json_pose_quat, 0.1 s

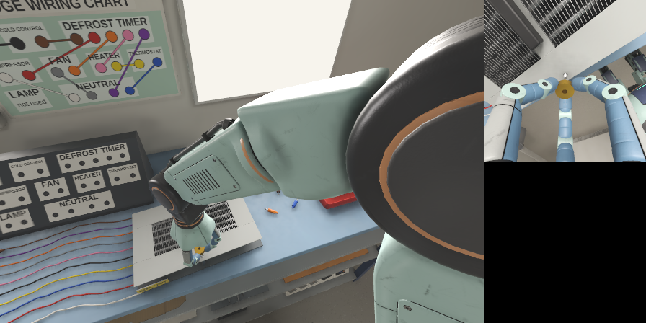R 314 215 102, 0 0 -100, -88 -47 0, 20, tips 0 -19 146, 16 9 146, -14 8 146. Base. Camera 54 185 633, 69 -22 -69, -30 -95 0
{"arm": {"position": [0.314, 0.215, 0.102], "rotation": [0.003, -0.857, 0.516, 0.000], "gripper": 0.020, "thumb": [0.000, -0.019, 0.146], "index": [0.016, 0.009, 0.146], "middle": [-0.014, 0.008, 0.146]}, "base": [0.000, 0.000, 0.000]}

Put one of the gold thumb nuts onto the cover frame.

{"arm": {"position": [0.315, 0.214, 0.098], "gripper": 0.005, "thumb": [0.000, -0.010, 0.142], "index": [0.005, 0.003, 0.141], "middle": [-0.004, 0.000, 0.140]}}
